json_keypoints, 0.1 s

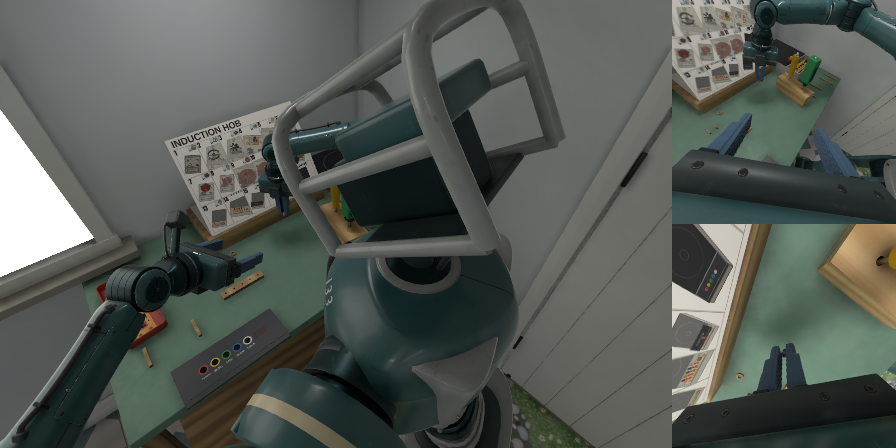R 509 -313 858, 1 1 -100, -97 -26 -1, 8. L 376 -7 1025, 7 -86 -50, -100 -9 0, 86. Base. Camera -21 282 1488, 38 -64 -67, -88 -48 -3
{"right": {"points": [507.4, -314.3, 977.6, 521.9, -309.3, 857.8, 495.2, -316.5, 857.5]}, "left": {"points": [367.4, 96.9, 1084.6, 323.4, -11.4, 1024.9, 429.4, -2.0, 1024.5]}, "base": [0.0, 0.0, 0.000]}

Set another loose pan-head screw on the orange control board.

{"right": {"points": [505.0, -368.1, 989.3, 515.9, -365.2, 869.4, 496.2, -368.4, 869.2]}, "left": {"points": [367.4, 96.8, 1084.5, 323.4, -11.4, 1024.7, 429.4, -2.0, 1024.4]}}
